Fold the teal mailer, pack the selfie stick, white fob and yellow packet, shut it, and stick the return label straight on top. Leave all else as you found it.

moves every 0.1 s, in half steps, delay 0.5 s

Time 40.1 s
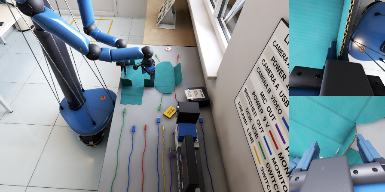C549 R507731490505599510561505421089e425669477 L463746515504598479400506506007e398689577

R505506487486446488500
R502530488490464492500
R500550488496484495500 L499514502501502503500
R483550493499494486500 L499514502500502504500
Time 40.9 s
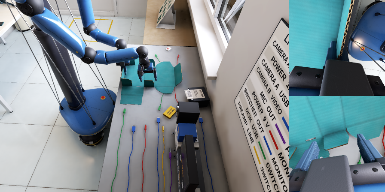C549 R508732483520598499598480493092e417674476 L463746515505598479400506506007e398689577

R436470504504500548494
R429478505504500559500
R423492503503500557493
R428510502503500540500
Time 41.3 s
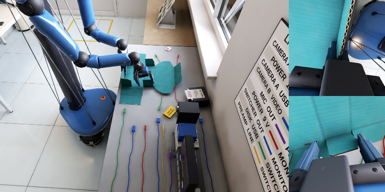C549 R503738482536593498593464496094e403682475 L462746515500598479400502508007e399689576

R443526501502502522478 L504514500500496500500
R466530500
R489522499500500509500
hold
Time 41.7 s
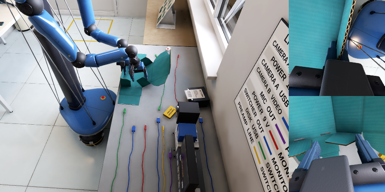C549 R492729483517598499598483495084e403682475 L462746515498598479400500509007e400689576

hold
hold
L504508500502496501513
L504500500502496501514
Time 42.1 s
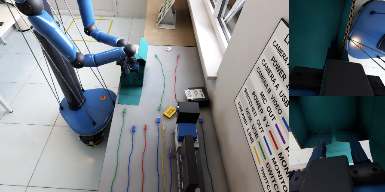C549 R480729484503600500600497495056e401683475 L462746515499598479400501509007e400689576

L503480499500498500500
L500454500499498497516
L497422501498500495500
L493406505498500495507
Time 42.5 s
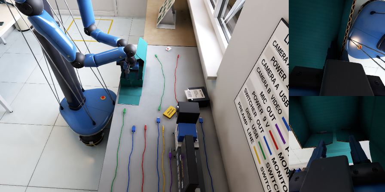C549 R480729484502600500600498496056e401683475 L462746515499598479400501509007e400689576

L500422509500492496500
L510448515501480498503
L522474521502462501500
L529490527503446504504
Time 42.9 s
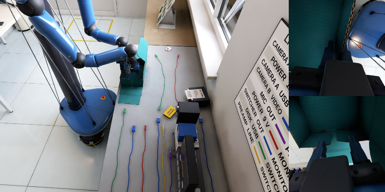C549 R480729484501600500600499496056e401683475 L462740515500598479400502508023e400689576

L531500531502438505500
L534502534502438505503
L534502534503440506500
L535504533503438506503
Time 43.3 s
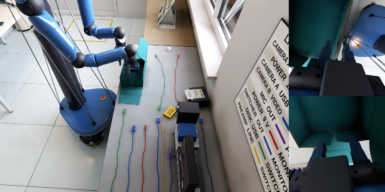C549 R480729484501600500600499496056e402683475 L462724518505598480400505498028e399689577

L535504533503438504500
L534504534503440504503
L533502536503440504500
L532502533503438504503
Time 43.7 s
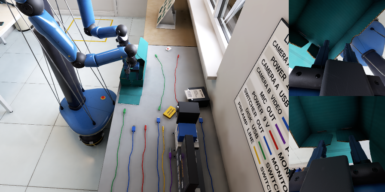C549 R480729484501600500600499496056e402683475 L469724525510598484412501453035e399689576

L530506532503438506500
L526514528503442506497
L522530521503458504500
L516550516502476501491
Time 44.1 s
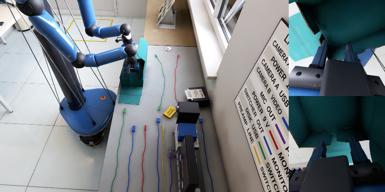C549 R480729484501600500600499496056e402683475 L476725533512599491442500418041e402689574

L510572508500490500500
L503582499500498500482
L499572497
L500552496
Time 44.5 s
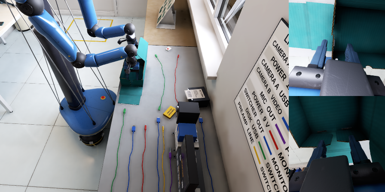C549 R480729484501600500600499496056e402683475 L482727539510599498483500401044e406689572

L502526496
hold
hold
L503504499500500500476
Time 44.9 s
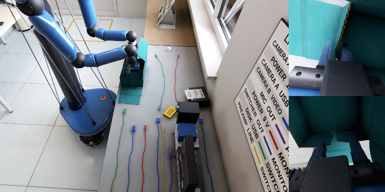C549 R480729484501600500600499496056e402683475 L483744541510600499490500400024e405689573

hold
hold
hold
hold
hold
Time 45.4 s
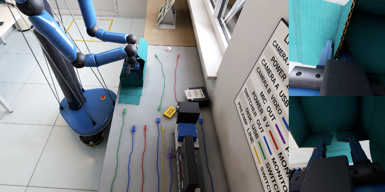C549 R480729484501600500600499496056e402683475 L483747541510599499490500400024e404689573

R495502493
R487482482
R484470466507512504491
R489474453515530506500
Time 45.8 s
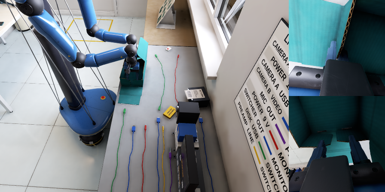C549 R480729484501600500600499496056e402683475 L483747541510599499490500400006e405689573

R492490443520544509480
R496500436525552509500
R499504436528554511482
R499504436528556511500
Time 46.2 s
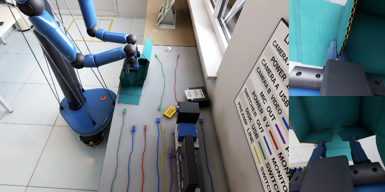C549 R479726481500600501600500494056e401683475 L484747541510599499490500400006e404689573

R499506436527556508489 L500502500498500499500
R500510434527554508500 L500500500494500499500
R502510437527554513497 L500498500491500500500
R503512445527552517500 L500498500490500501500
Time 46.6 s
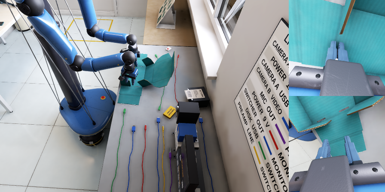C549 R477725468497598518592510462029e401683468 L484747541510600499490500400006e404689573

R503514449527550522500 L500496500490500501500
R505516450527550522500 L500496500488500500500
R505518448527552522496 L500498500490500501500
R506520451529552523500
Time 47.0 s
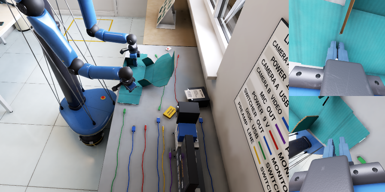C549 R477726454503592540567528432012e401682460 L484747541510599496490497401006e404689573

R506530460523542520500
R503548474515528518500 L500500500
R500558496508516514500
R502556517503506511500
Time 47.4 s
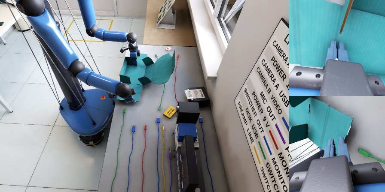C549 R478729442508582556531552420006e404679451 L484746541510599489491490401006e403689574

R504540534499500506500
R504518543 L500500500
R502504538 L500502500502500501500
R499500518500500500500 L500504500507500499500
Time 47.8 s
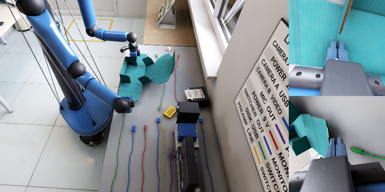C549 R479738435513574566500567426005e408674442 L484746541510599488490489401006e403689574

R500492504500500500518 L499506497513502498500
R501478503 L499506497514502499500
R503468504501500498538 L500504500512500500500
R502464505
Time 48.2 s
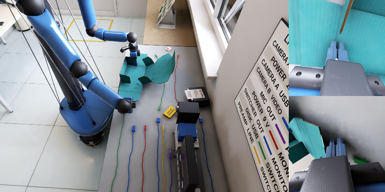C549 R479745442511574566497567426005e410674444 L484746541509599489491490401006e403689574

R502464513499500497540
R503464520499500497531
R503462531501500498518
R505462549
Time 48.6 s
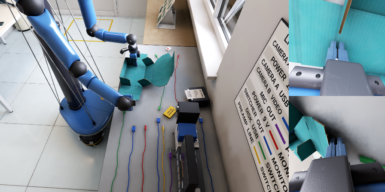C549 R479742444511574566497567426011e408675446 L484747540510599498489499401006e404689573

R508466564501498498500
R509472576500500496500
R509482584498500495500
R510498585497500496500
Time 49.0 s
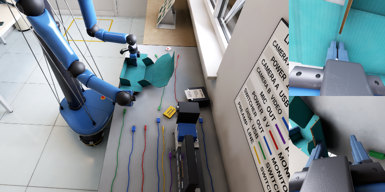C549 R480733448513574566498567426064e405678450 L484747540510599499490500401006e404689573

R510504578496500495500
R508502568493500496500
R506502560485502494500
R506506556474504493500
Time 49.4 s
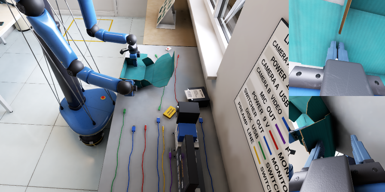C549 R482727461515574566499567425064e402681455 L484747541510599499490500401006e404689573

R504512550466506495500
R503518545461506497500
R500522530462506495483
R498528508467506493500
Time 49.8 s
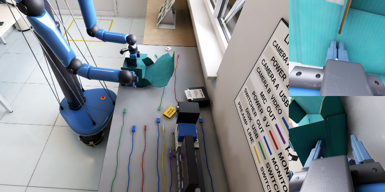C549 R484727477517577562501563422064e398684463 L484747541510599499490500401006e404689573

R496532495473506495481
R496540495478506495500
R497556496478506495500
R497576485472506496493 L502502496500498500500
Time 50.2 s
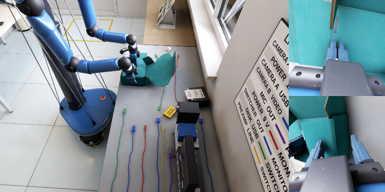C549 R484729487524590536499537407064e392686470 L483747541510599499489500401006e404689573

R507506495502500501500 L506504497502500501500
R507506495504500505500
R514510496495500502504 L506504497500500500500
R501508498
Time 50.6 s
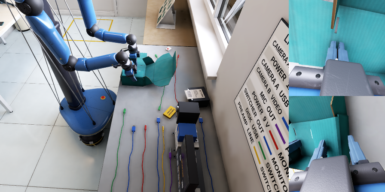C549 R484729489531591526498528404049e389686472 L483747541511599499490500401006e404689573

hold
hold
L500504500
R501504498498500499500
